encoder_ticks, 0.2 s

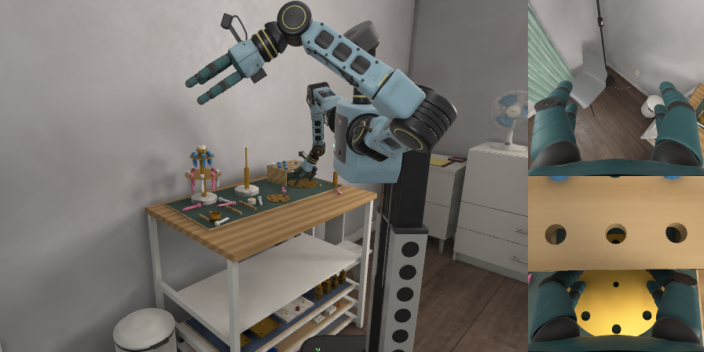R joints -29 114 -69 93 -69 -26 -47, 170 -714 33, 34 -39 -86, -76 -65 0, 64, tips 19 -40 131, 19 40 131, -19 53 129, -19 -54 129. L joints 25 105 15 105 -81 70 -70, 484 428 567, 84 0 -54, 0 -100 0, 112, tips 19 66 131, 19 -66 131, -19 -66 131, -19 66 131. Torso joints 736. Base. Camera 357 1202 606, 1 -96 -28, -100 -1 0
1721,3349,1260,3104,1263,1747,1516,64,19,-40,131,19,40,131,-19,53,129,-19,-54,129,2338,3247,2214,3242,1124,2840,1246,112,19,66,131,19,-66,131,-19,-66,131,-19,66,131,736,0,0,2048

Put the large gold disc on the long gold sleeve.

1761,3360,1236,3134,1286,1753,1476,64,19,-40,131,19,41,132,-19,7,123,-19,-8,123,2336,3249,2216,3240,1125,2839,1245,112,19,66,131,19,-66,131,-19,-66,131,-19,66,131,735,0,0,2048
